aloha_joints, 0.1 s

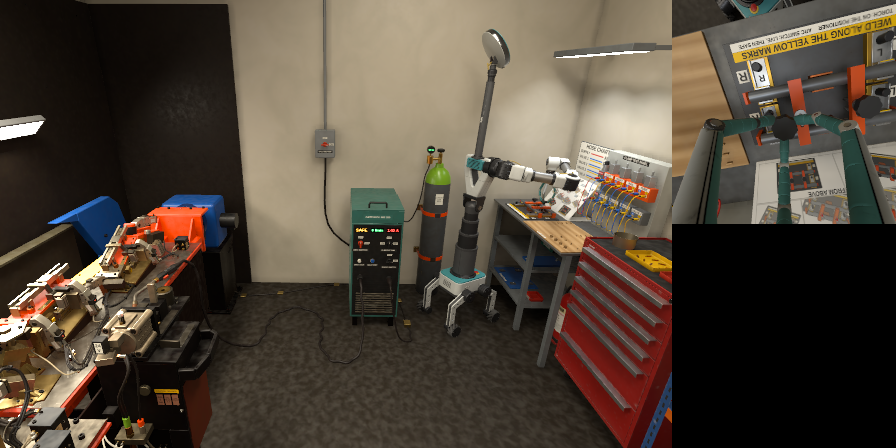R joints 80 49 -73 97 -97 99 -153, 519 -199 963, -1 0 -100, 94 34 -1, 32, tips 0 -21 198, 19 12 198, -20 12 199. Torso joints 362. Base. Camera -2081 -1893 1830, 43 83 -36, 89 -46 0
[1.403, 0.857, -1.278, 1.701, -1.686, 1.736, -2.676, 0.18, 0.000, -0.021, 0.198, 0.019, 0.012, 0.198, -0.020, 0.012, 0.199, 0.362, 0.000, 0.000, 0.000]

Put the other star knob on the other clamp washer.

[1.403, 0.780, -1.288, 1.638, -1.710, 1.722, -2.696, 0.16, 0.000, 0.010, 0.186, -0.022, -0.012, 0.177, 0.023, -0.014, 0.176, 0.362, 0.000, 0.000, 0.000]
